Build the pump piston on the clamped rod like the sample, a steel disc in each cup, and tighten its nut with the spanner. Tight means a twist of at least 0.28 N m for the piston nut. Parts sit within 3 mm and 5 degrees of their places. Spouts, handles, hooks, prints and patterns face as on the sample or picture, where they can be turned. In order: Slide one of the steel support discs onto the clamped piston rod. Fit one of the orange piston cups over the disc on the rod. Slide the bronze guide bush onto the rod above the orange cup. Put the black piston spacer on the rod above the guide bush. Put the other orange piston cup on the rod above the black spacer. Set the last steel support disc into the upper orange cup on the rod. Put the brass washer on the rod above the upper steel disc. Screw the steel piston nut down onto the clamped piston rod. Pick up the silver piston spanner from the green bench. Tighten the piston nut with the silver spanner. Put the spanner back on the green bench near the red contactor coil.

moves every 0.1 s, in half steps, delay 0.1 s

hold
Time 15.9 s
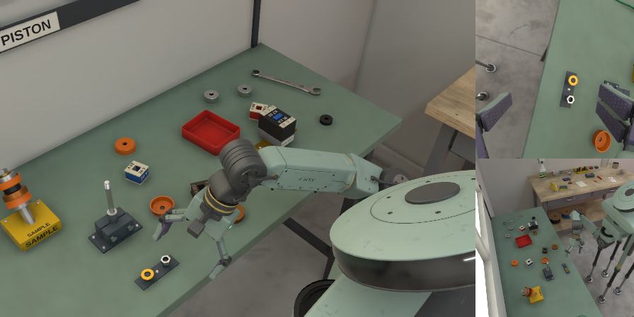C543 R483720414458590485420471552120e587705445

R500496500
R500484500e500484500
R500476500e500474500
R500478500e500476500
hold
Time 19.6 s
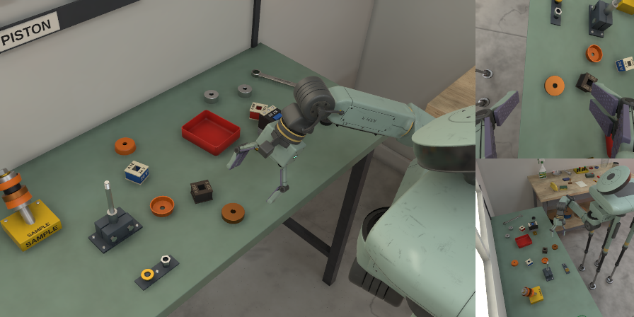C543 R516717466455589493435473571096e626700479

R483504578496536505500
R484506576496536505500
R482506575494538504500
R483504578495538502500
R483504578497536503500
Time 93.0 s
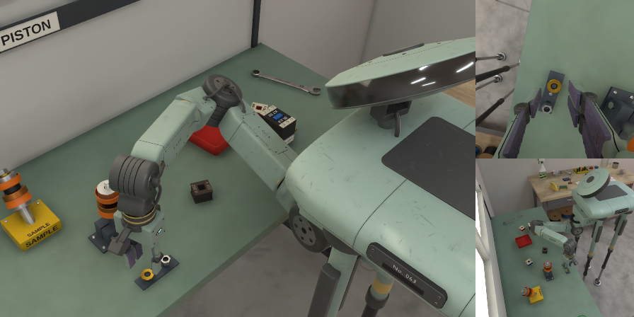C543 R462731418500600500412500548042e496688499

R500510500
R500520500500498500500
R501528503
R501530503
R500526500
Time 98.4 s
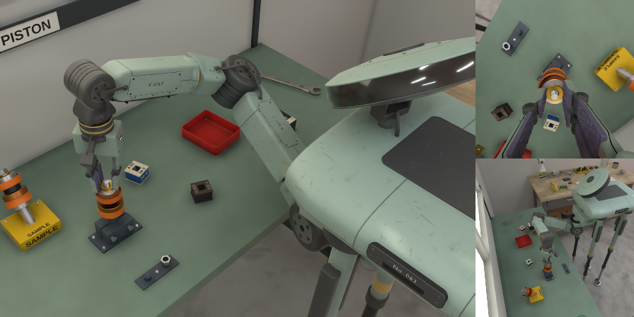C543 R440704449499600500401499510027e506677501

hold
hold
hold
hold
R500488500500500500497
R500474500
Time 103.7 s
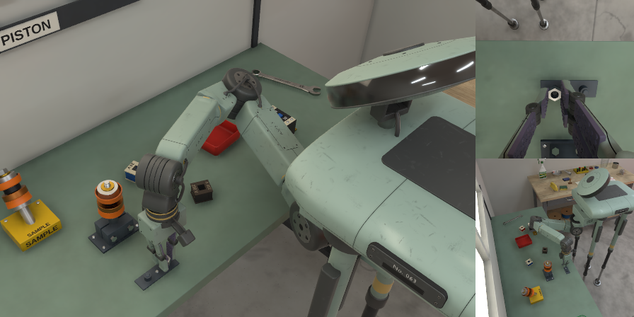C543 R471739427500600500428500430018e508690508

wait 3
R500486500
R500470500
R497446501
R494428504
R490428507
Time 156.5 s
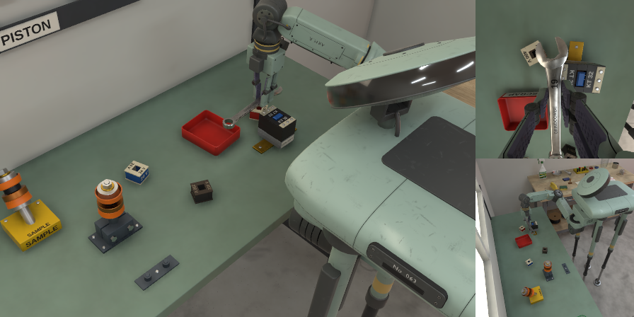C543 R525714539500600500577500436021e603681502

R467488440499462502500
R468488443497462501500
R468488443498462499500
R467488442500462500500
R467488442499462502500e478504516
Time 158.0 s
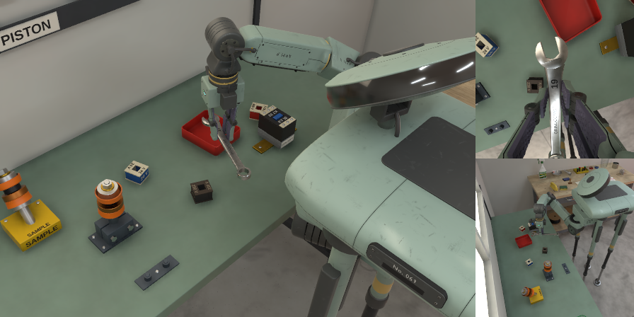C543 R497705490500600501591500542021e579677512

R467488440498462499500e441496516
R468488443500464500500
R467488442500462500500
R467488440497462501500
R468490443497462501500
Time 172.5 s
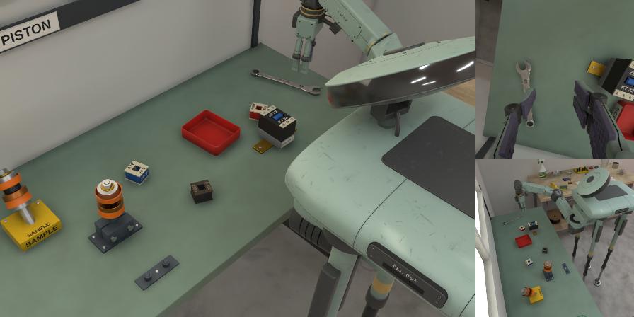C543 R558708574500600499454500411060e601678502

done
